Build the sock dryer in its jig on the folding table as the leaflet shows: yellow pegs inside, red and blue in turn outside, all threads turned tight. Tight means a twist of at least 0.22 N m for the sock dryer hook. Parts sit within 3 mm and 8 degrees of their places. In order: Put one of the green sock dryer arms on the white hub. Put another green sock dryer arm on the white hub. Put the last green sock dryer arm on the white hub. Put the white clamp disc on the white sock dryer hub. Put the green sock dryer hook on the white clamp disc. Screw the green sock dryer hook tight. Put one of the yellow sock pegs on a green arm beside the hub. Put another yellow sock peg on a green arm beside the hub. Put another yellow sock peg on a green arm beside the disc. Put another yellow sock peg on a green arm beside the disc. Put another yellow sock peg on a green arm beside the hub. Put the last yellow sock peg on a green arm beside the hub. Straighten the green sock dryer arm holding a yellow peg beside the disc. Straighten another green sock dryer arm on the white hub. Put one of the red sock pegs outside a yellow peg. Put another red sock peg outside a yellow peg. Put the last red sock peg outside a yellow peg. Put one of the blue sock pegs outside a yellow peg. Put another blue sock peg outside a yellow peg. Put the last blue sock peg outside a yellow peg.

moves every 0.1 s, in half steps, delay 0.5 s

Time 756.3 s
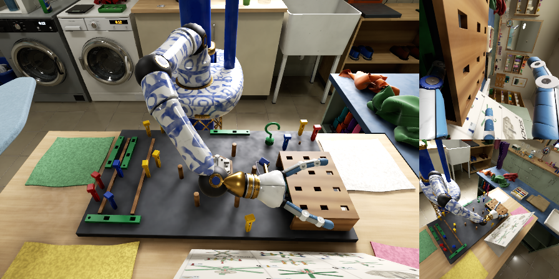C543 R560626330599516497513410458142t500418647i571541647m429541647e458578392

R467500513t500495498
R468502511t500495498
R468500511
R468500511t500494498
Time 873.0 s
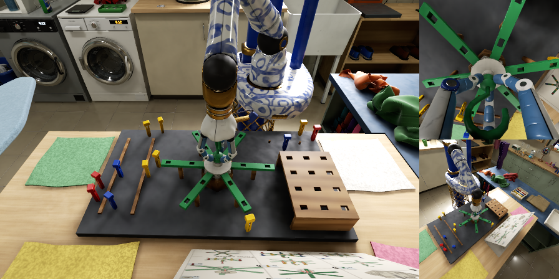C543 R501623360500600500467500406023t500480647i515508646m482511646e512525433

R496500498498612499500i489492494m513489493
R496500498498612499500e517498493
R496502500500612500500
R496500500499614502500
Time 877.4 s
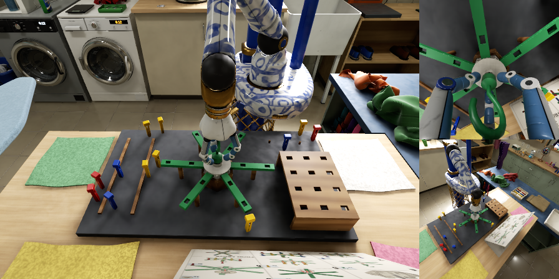C543 R501623360500600500541500409036t500474647i522513646m478513646e510526434

R500500500500388500500
R500500500500386500500
R500500500500386500500
R499500502500388500500e470530507
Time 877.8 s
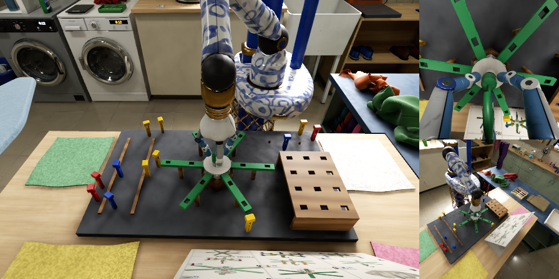C543 R500623361500600500595500468036t500474647i522513646m478513646e503530436

R500500500500388500500
R500500500500386500500
R500500500500398500500t500505500i497498500m504498500
R500500500500422500500e482524504
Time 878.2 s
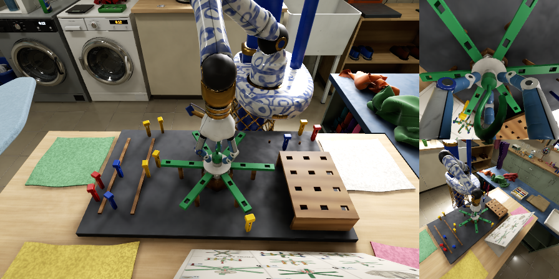C543 R500623361500600500588500548036t500474647i522513646m478513646e497535438

R500500500500450500500t500505500i497498501m504498501
R500500500500478500500t500505500i496498500m504497500
Rt500501500i496498500m504497500
Ri498499500m501499500
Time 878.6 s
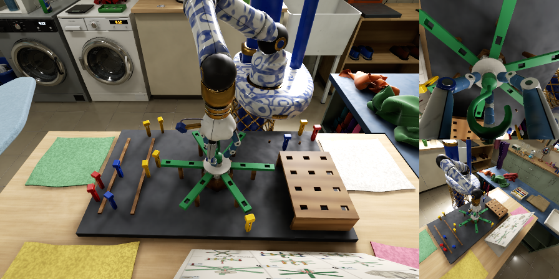C543 R500623361500600500525500597035t500474647i522513646m478513646e491541439

Rt500505497i495497497m506496497
R502502501500512500500t500510496i490494495m511494494
R502502501500534500500t500513495i486492493m515491492
R500502500500562500500
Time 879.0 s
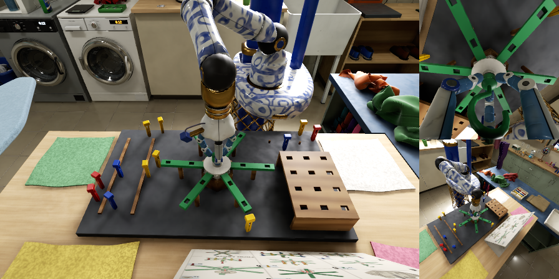C543 R500623361500600500494500600026t500479647i518511647m482511647e489545439

R500502500500590500500m513491493
R500502500500608500500e521476495
R500504500500614500500i486494493m512490493
R500502500500614500500
R500502500500612500500
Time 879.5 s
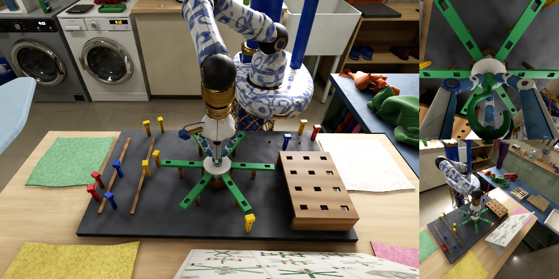C543 R500623361500600500511500599023t500481646i518509646m484511646e489544439

R500502500500612500500e524478492
R500502500500614500500
R501502498500614500500
R501502498500614500500
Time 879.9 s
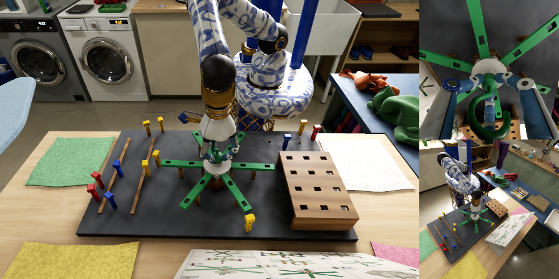C543 R500623361500600500578500563023t500481646i518509646m484511646e494538438

R501502498500612500500
R500502500500612500500e525486490
R501502498500614500500
R499502497500614500500i485495494m512490493
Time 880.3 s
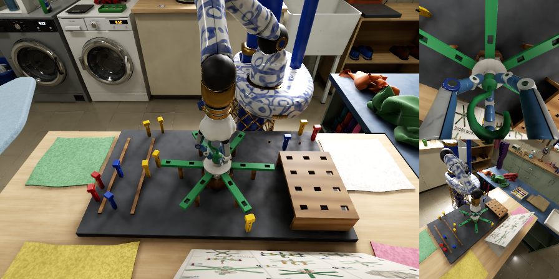C543 R500623361500600500599500486023t500481646i518509646m484511646e500533437

R499502497500614500500
R498502499498614499500
R498502499498614499500e524490492
R498502499500612500500
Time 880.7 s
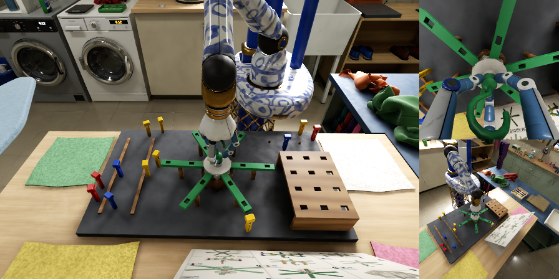C543 R500623361500600500557500418023t500481646i518509646m484511646e506528435

R498502499500612500500
R498502499500612500500
R498502499500614500500e523494489
R498502499502614501500
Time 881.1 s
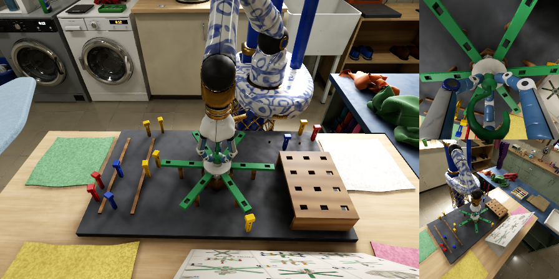C543 R501623361500600499477499403023t500481647i517509646m483510646e513525432

R500502500501612503500
R500502500501612503500
R500502500500614500500e521496490
R500502500500614500500
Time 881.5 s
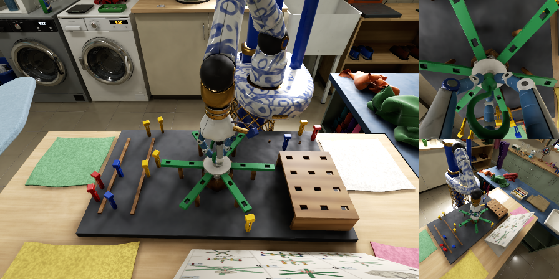C543 R501623360501600499413500450023t500481647i517509646m483510646e518523430

R499502502500612500500
R500502500502612501500
R500502500502614501500
R500502500502614501500e521500490
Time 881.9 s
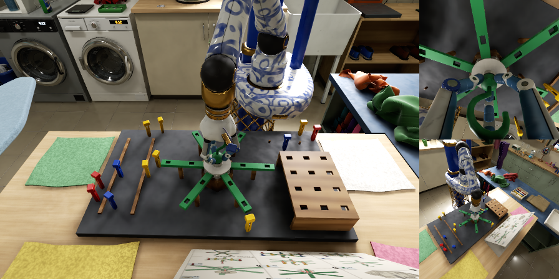C543 R501623360500600499402500520023t500481647i517510646m483510646e524522428

R500502500500600500500
R500502500500578500500
R502500501502550501500t500505498i493497497m507495497
R502498501502522501500t500499500i500499500m501500500
